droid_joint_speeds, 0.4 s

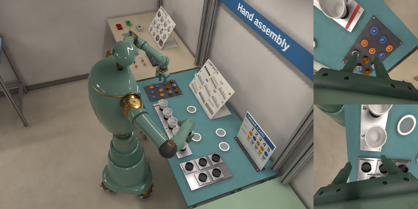R joints 81 77 -104 122 -130 83 -83, 330 -357 155, -1 0 -100, 96 30 0, 85. L joints 84 54 -103 109 104 -87 107, 410 264 158, 0 0 -100, -41 91 0, 47. Torso joints 463. Base. Camera -170 -1174 1547, 24 64 -73, 94 -33 2

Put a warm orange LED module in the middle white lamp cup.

[0.00, 0.00, 0.00, 0.00, 0.00, 0.00, 0.00, 0.23, -0.41, -0.22, -0.04, -0.38, -0.42, 0.41, 0.17, 0.57, 0.000, 0.000, 0.000, 0.000]
